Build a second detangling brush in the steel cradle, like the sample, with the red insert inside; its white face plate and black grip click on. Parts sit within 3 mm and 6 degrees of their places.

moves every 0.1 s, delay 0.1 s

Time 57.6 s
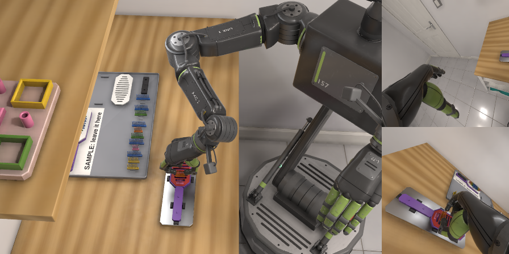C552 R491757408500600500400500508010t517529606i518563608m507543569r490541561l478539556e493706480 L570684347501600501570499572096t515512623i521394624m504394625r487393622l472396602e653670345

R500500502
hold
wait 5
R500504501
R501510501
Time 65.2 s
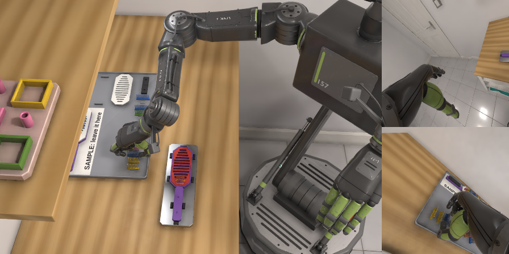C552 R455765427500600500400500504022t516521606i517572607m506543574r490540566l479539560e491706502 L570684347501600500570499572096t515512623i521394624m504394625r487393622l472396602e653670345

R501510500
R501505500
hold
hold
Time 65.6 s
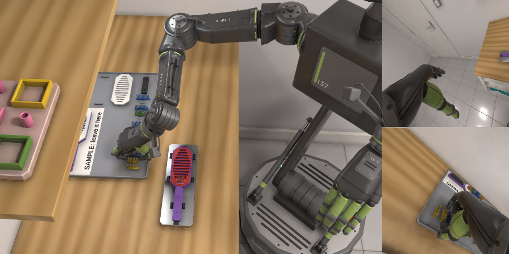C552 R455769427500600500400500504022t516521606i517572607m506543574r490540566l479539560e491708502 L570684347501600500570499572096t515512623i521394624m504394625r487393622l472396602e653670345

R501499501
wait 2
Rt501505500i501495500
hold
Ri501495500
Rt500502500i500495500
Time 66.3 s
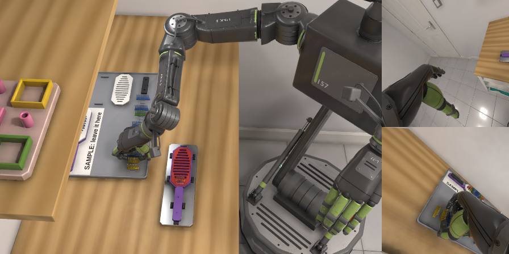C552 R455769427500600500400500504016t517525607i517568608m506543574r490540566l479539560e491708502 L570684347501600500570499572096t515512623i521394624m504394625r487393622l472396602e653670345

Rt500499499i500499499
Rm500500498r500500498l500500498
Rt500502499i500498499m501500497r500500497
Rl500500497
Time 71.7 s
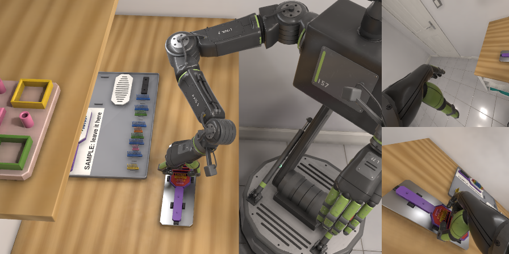C552 R491764410500600500400500506025t516519606i516575608m506543571r490541563l479540557e493709482 L570684347501600501570499572096t515512623i521394624m504394625r487393622l472396602e653670345

hold
R501497501r500499501l500499501
R501489501r500499501
R499481503
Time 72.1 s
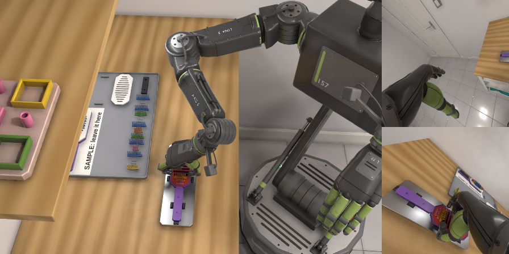C552 R491763411500600500400500506026t516518606i516575608m506543574r490541565l478539559e493709482 L570684347501600501570499572096t515512623i521394624m504394625r487393622l472396602e653670345

R493480516l501500501
R485483532e495489534
R477490546e496488551
R474497554500499500500
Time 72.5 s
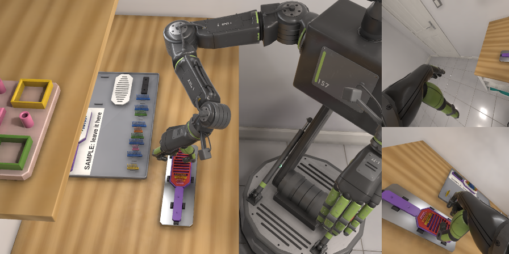C552 R486756420500600500400500506026t516518606i516575608m506543574r490540566l479539560e491705490 L570684347501600501570499572096t515512623i521394624m504394625r487393622l472396602e653670345

R473499556
R473499555
R473499554
R473499555
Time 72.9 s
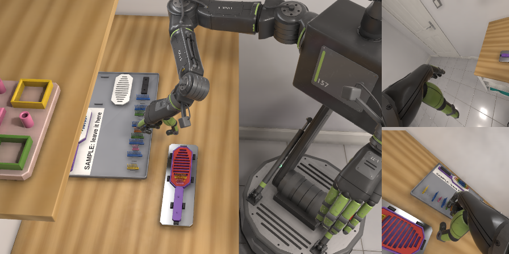C552 R473756444500600500400500505026t516518606i516575608m506543574r490540566l479539560e493702517 L570684348501600501570499572096t515512623i521394624m504394625r487393622l472396602e653670345

R473499555
R474500552
R479507542
R485514530
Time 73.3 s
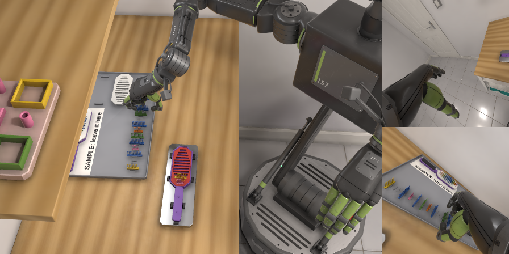C552 R461756467500600500400500505026t516518606i516575608m506543574r490540566l479539560e502699539 L570684348501600500570499572096t515512623i521394624m504394625r487393622l472396602e653670345

R493516516500499501500
R498513506
R501507501
hold
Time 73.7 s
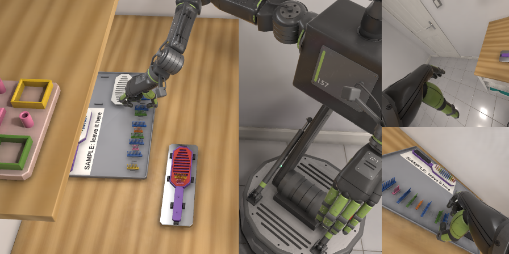C552 R457763473500600500400500504026t516518606i516575608m506543574r490540566l479539560e506699544 L570684347501600500570499572096t515512623i521394624m504394625r487393622l472396602e653670345

hold
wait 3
R502498499
hold
hold
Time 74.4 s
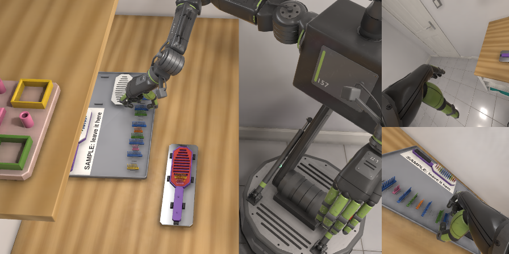C552 R458763473500600500400500504026t516518606i516575608m506543574r490540566l479539560e506699544 L570684347501600500570499572096t515512623i521394624m504394625r487393622l472396602e653670345

hold
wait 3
R500505500
R499511500
R500512500
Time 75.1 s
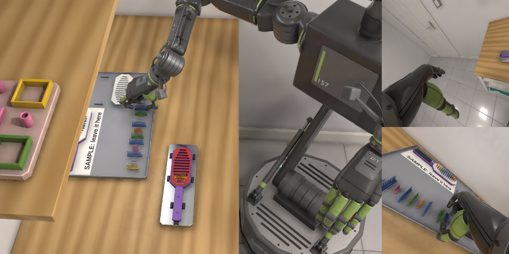C552 R457765472500600500400500504026t516518606i516575608m506543574r490540566l479539560e506699544 L570684347501600500570499572096t515512623i521394624m504394625r487393622l472396602e653670345

R500509500500500500500
R501505500
hold
hold
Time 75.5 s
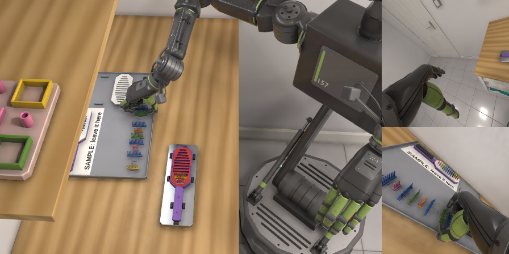C552 R457769473500600500400500504026t516518606i516575608m506543574r490540566l479539560e505700543 L570684347501600500570499572096t515512623i521394624m504394625r487393622l472396602e653670345

hold
Rt501505500i501495500
hold
Rt500504500i500495500
Ri501495500
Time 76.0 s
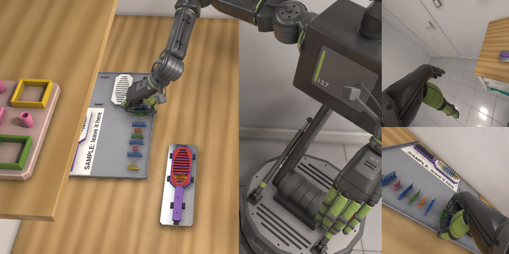C552 R457769472500600500400500504020t517522606i517571608m506543574r490540566l479539560e505700543 L570684347501600500570499572096t515512623i521394624m504394625r487393622l472396602e653670345

Rt499498500i500498499m500500499l500500499
Rm500500498r500500498l500500498
Rt500502499i500498499m500500497r500500497l500500497
Rt501503499m500500497
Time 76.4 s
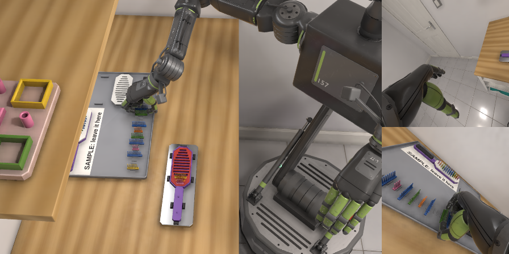C552 R457769472500600500400500504021t516520607i517569607m506543573r490540565l479539558e505700543 L570684347501600500570499572096t515512623i521394624m504394625r487393622l472396602e653670345

Rr500501498
Rm500500498
Rr500501499l500501499
R501493500r500500499
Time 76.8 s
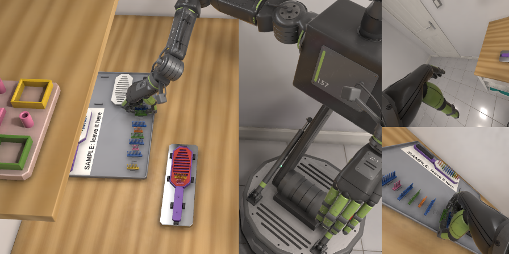C552 R457769473500600500400500504019t517522606i517570608m506543570r490541562l478539557e505700543 L570684347501600500570499572096t515512623i521394624m504394625r487393622l472396602e653670345

R501484500
R503473496
R507463490
R515467476
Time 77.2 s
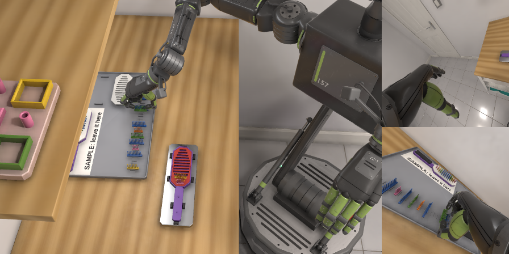C552 R458761471500600500400500504019t517522606i517570608m506543569r490541562l478540556e506699544 L570684348501600500570499572096t515512623i521394624m504394625r487393622l472396602e653670345

R523481459e480501471
R528493448e474502456
R529498445500501500500
R530499446
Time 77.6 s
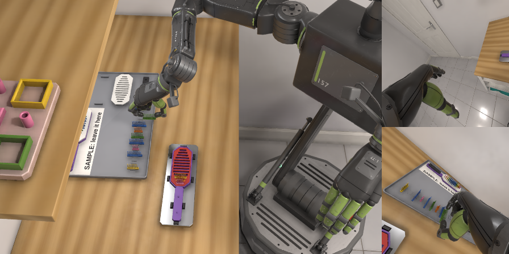C552 R468753453500600500400500504019t517522606i517570608m506543569r490541562l478540556e499699532 L570685347501600500570499572096t515512623i521394624m504394625r487393622l472396602e653670345

R531499446500501500500
R531499447
R530499447500501499500e492504439
R528500450e497502442
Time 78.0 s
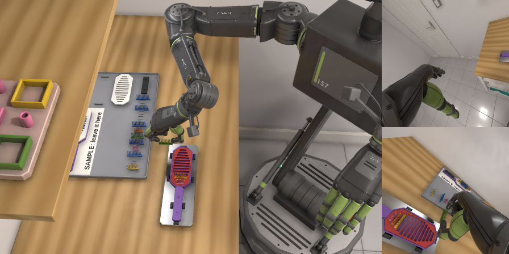C552 R482753429500600500400500506019t517522606i517570608m506543569r490541562l478540556e491703507 L570684347501600500570499572096t515512623i521394624m504394625r487393622l472396602e653670345

R524501457
R517504470
R509508485
R503509496
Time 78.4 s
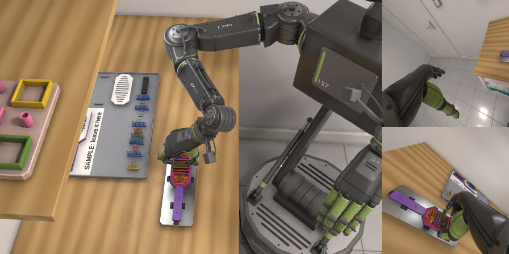C552 R491755413500600500400500506019t517522606i517570608m506543569r490541562l478540556e491704485 L570684347501600501570499572096t515512623i521394624m504394625r487393622l472396602e653670345

R501504500
hold
hold
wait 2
R500499502
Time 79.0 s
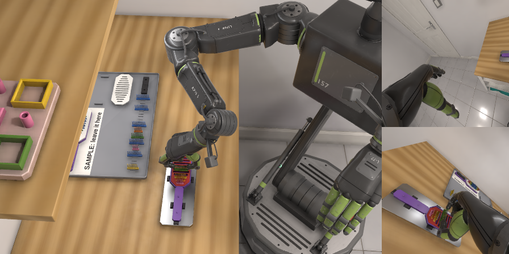C552 R491757412500600500400500506019t517522606i517570608m506543569r490541562l478540556e492706484 L570684347501600501570499572096t515512623i521394624m504394625r487393622l472396602e653670345

R499500502
hold
hold
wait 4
R501505501
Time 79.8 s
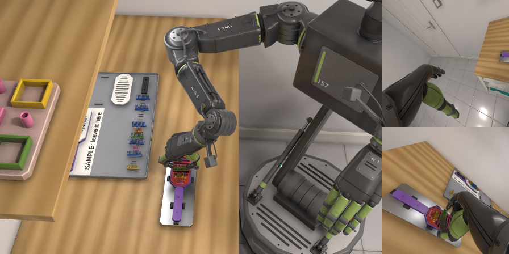C552 R491757412500600500400500506019t517522606i517570608m506543569r490541562l478540556e492706484 L570684347501600501570499572096t515512623i521394624m504394625r487393622l472396602e653670345

R501510502
R501512502500499501500
R501511501
R501508500500500500500
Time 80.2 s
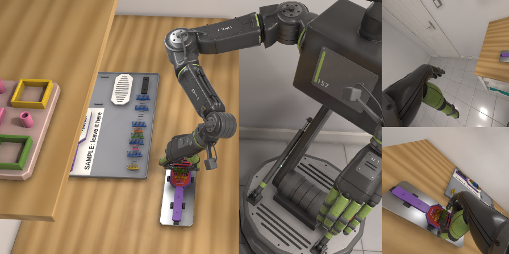C552 R491761413500600500400500506019t517522606i517570608m506543569r490541562l478540556e492708484 L570684347501600501570499572096t515512623i521394624m504394625r487393622l472396602e653670345

R500505500
R500502501
hold
hold
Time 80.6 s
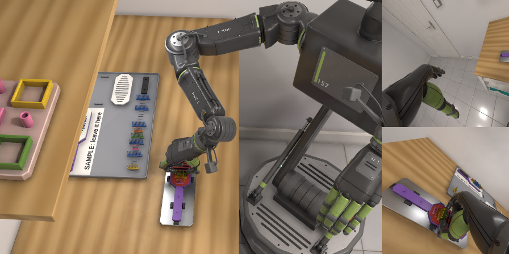C552 R491764413500600500400500506019t517523606i517570608m506543569r490541562l478540556e492709484 L570684347501600501570499572096t515512623i521394624m504394625r487393622l472396602e653670345

hold
Ri500498500
Rt500499500i500499500
Rt500498500i500502500
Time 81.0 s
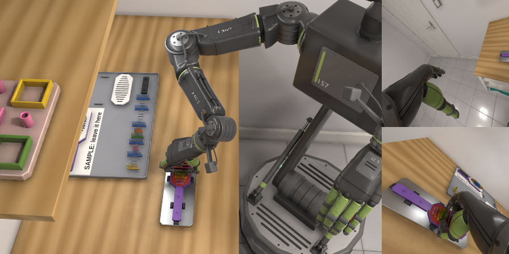C552 R491764413500600500400500506019t517523606i517570608m506543569r490541562l478540556e492709484 L570684347501600501570499572096t515512623i521394624m504394625r487393622l472396602e653670345

Rt498496500i500504499
Rt497493502i499508500m500500501r500500501l500500501
Rt499495501i499507500m500500503r500500502l500500502
Ri499504500m500500504r500499503
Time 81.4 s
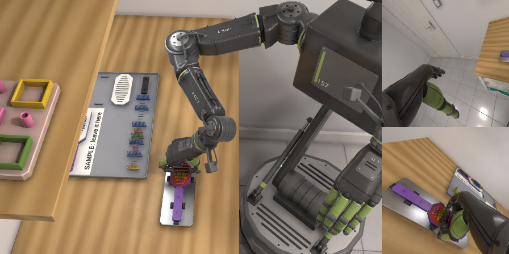C552 R491764413500600500400500506026t516518607i517574608m506543569r490541562l478540556e492709484 L570684347501600501570499572096t515512623i521394624m504394625r487393622l472396602e653670345

Rr500500502
Rm500500502r500500502l501500501
hold
R501493500
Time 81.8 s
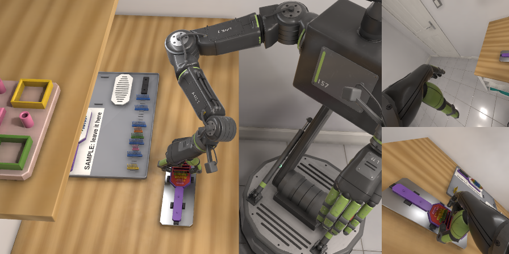C552 R491764413500600500400500506030t516515607i516578608m506543574r490541565l478540558e492709484 L570684347501600501570499572096t515512623i521394624m504394625r487393622l472396602e653670345

R501484501l500499501
R497479510e497486509
R491481525
R484486541
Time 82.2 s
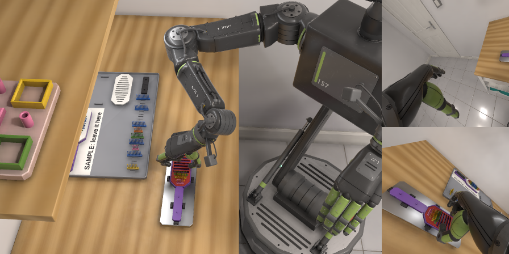C552 R490758415499600500400499506030t516515607i516578608m506543574r490541566l478539559e492706486 L570684347501600501570499572096t515512623i521394624m504394625r487393622l472396602e653670345

R480494552
R477498557
R477499558
R478499558500499500500
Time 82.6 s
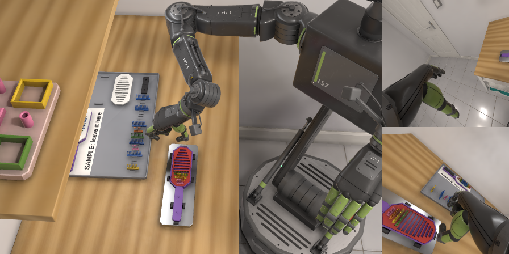C552 R480755438500600500400500506030t516515607i516578608m506543574r490541566l478539559e492703509 L570684347501600501570499572096t515512623i521394624m504394625r487393622l472396602e653670345

R478499557
R478499557
R478499557
R478499557
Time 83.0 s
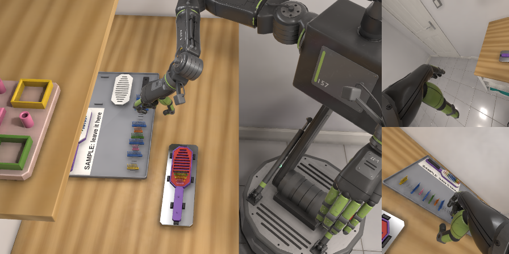C552 R469755463500600500400500505030t516515607i516578608m506543574r490541566l478539559e501700536 L570684347501600501570499572096t515512623i521394624m504394625r487393622l472396602e653670345

R478499556
R481503549
R486511538
R491516523
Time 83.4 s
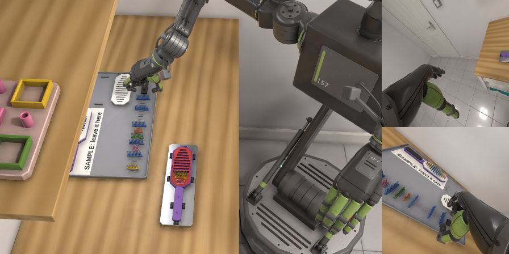C552 R460757486500600500400500505030t516515607i516578608m506543574r490541566l478539559e514695554 L570684348501600500570499572096t515512623i521394624m504394625r487393622l472396602e653670345

R496515510
R500510502
R501504500
hold
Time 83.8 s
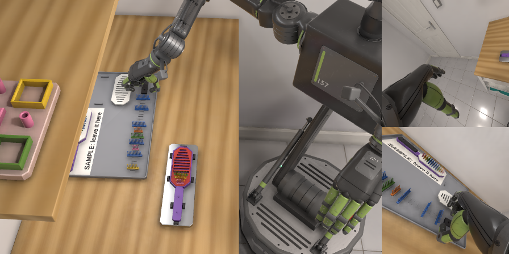C552 R458763490500600500400500505030t516515607i516578608m506543574r490541566l478539559e517694556 L570684348501600500570499572096t515512623i521394624m504394625r487393622l472396602e653670345

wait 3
R501498499
R501498498
hold
hold
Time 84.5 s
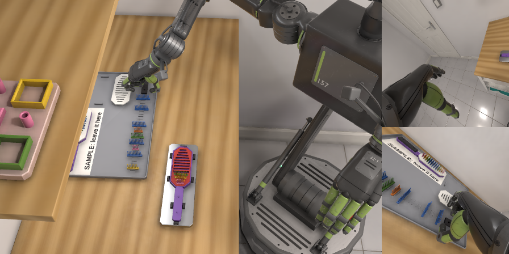C552 R458763490500600500400500505030t516515607i516578608m506543574r490541566l478539559e517695556 L570684348501600500570499572096t515512623i521394624m504394625r487393622l472396602e653670345

hold
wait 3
R501505500500499500500
R501511500500498500500
R500512500
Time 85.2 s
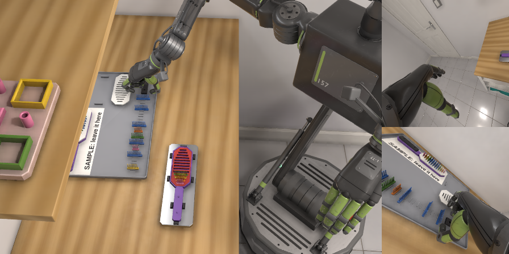C552 R458765490500600500400500504030t516515607i516578608m506543574r490541566l478539559e517695556 L570684348501600500570499572096t515512623i521394624m504394625r487393622l472396602e653670345

R501510500
R501505500
hold
R501499500
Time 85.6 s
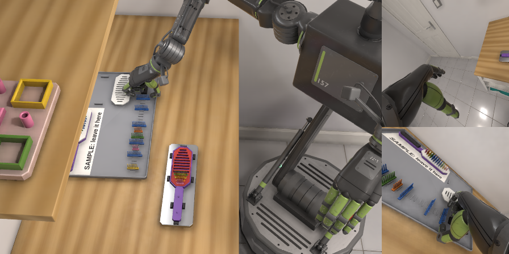C552 R458769490500600500400500503030t516515607i516578608m506543574r490541566l478539559e516695555 L570684348501600500570499572096t515512623i521394624m504394625r487393622l472396602e653670345

hold
Rt501504499i501495500
Rt501505499
Ri501495500
Rt500504500i500495500
Rt499500500i500499499
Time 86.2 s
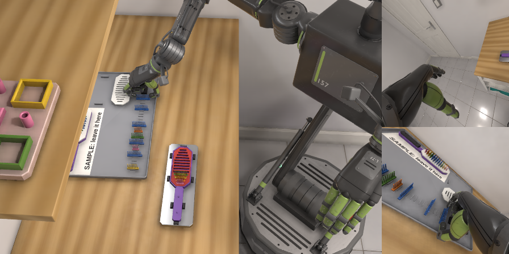C552 R458769490500600500400500503024t517519606i517574608m506543574r490541566l478539559e516695555 L570684348501600500570499572096t515512623i521394624m504394625r487393622l472396602e653670345

Ri500499499m500500498r500500498l501500499
Rt500501499m500500497r500500497l501500498
Rt501502500i500498500l501500497
Rm500500498r500500498
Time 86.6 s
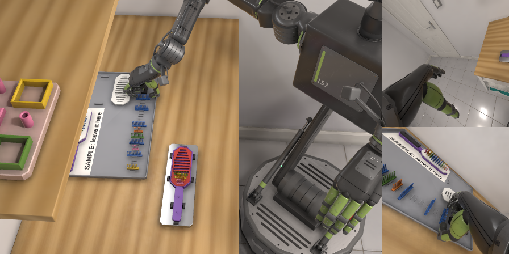C552 R458769490500600500400500503024t516519606i517573607m506543572r490540564l479539558e516695555 L570684348501600500570499572096t515512623i521394624m504394625r487393622l472396602e653670345

Rm500500498l500501499
hold
R501497500t500502499r500501499
R501489500
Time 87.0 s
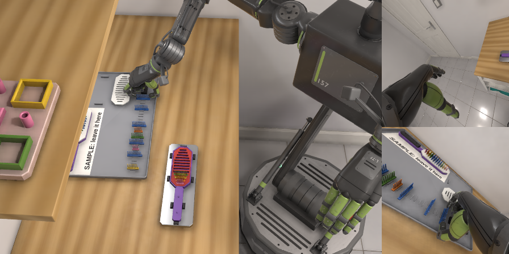C552 R458769490500600500400500503024t517519607i516573608m506543570r490540562l479540556e516695555 L570684348501600500570499572096t515512623i521394624m504394625r487393622l472396602e653670345

R502479499
R504468492e502501502
R509462483e496503497
R516473466
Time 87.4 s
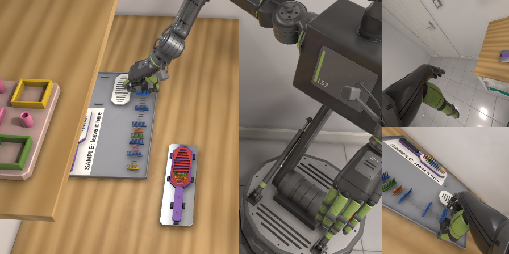C552 R458761489500600500400500503023t517520606i516573608m506543569r490541562l479540556e517695556 L570684348501600500570499572096t515512623i521394624m504394625r487393622l472396602e653670345

R521488450500501500500
R524497443
R524498443e465508454
R525499443500501500500e467505449
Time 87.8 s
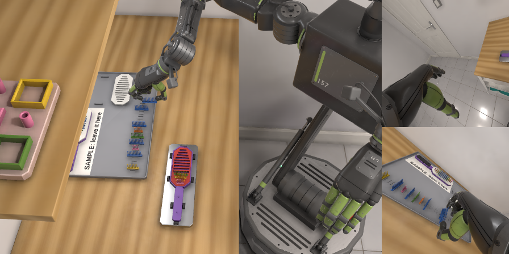C552 R467753469500600500400500504023t517520606i516573608m506543569r490541562l479540556e506698545 L570684348501600500570499572096t515512623i521394624m504394625r487393622l472396602e653670345

R525499443
R525500444
R525499444
R525498444500501500500
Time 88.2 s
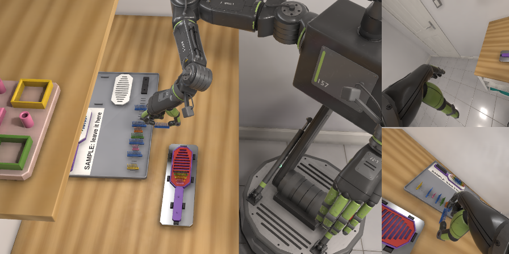C552 R478753445500600500400500505023t517520606i516573608m506543569r490541562l479540556e494701520 L570684347501600500570499572096t515512623i521394624m504394625r487393622l472396602e653670345

R524499446e492503437
R522501452
R518503462500500500500
R511508478
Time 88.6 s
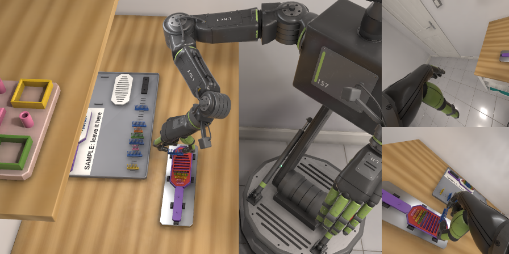C552 R488754421500600500400499506023t517520606i516573608m506543569r490541562l479540556e491703493 L570684347501600500570499572096t515512623i521394624m504394625r487393622l472396602e653670345

R504511491
R501507499
hold
hold
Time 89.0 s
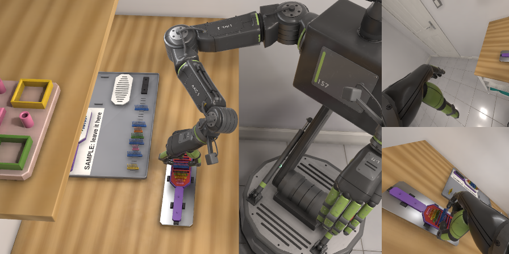C552 R491757415500600500400500506023t517520606i516573608m506543569r490541562l479540556e492706486 L570684347501600501570499572096t515512623i521394624m504394625r487393622l472396602e653670345

hold
hold
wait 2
R500500502
hold
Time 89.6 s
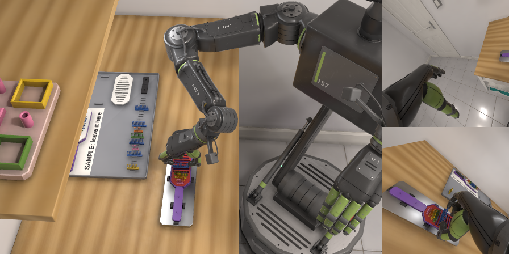C552 R491758415500600500400500506023t517520606i516573608m506543569r490541562l479540556e492706486 L570684347501600501570499572096t515512623i521394624m504394625r487393622l472396602e653670345

hold
hold
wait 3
R500505501
R500511501500499500500
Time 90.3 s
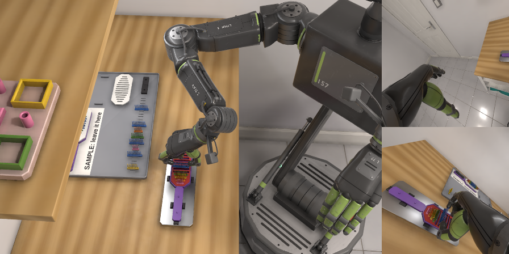C552 R491758415500600500400500506023t517520606i516573608m506543569r490541562l479540556e491706487 L570684347501600501570499572096t515512623i521394624m504394625r487393622l472396602e653670345

R500512501
R500510501
R501508501
R501505501
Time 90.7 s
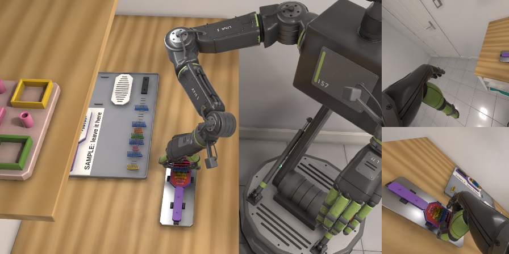C552 R491763415500600500400500505023t517520606i516573608m506543569r490541562l479540556e492709487 L570684347501600501570499572096t515512623i521394624m504394625r487393622l472396602e653670345

R500502500
hold
hold
hold
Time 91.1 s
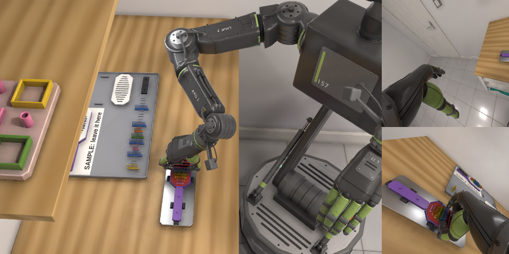C552 R491765415500600500400500505023t517520606i516573608m506543569r490541562l479540556e492709487 L570684347501600501570499572096t515512623i521394624m504394625r487393622l472396602e653670345

hold
Rt499500500i500499500
Rt500499500i500499500
Rt500498500i500502500
Rt498496501i499504500
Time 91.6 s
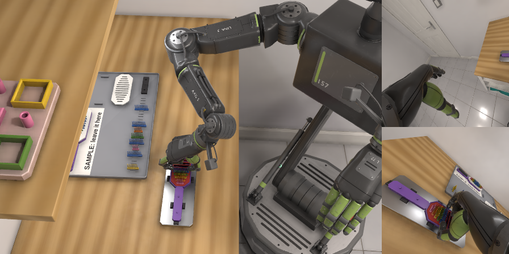C552 R491765415500600500400500505024t516520606i516573608m506543569r490541562l479540556e492709487 L570684347501600501570499572096t515512623i521394624m504394625r487393622l472396602e653670345

hold
Rt500498500i500503500m500500501r500500501l500500501
Rm500500503r500500502l500500502
Rm500500504r500499503l500499503
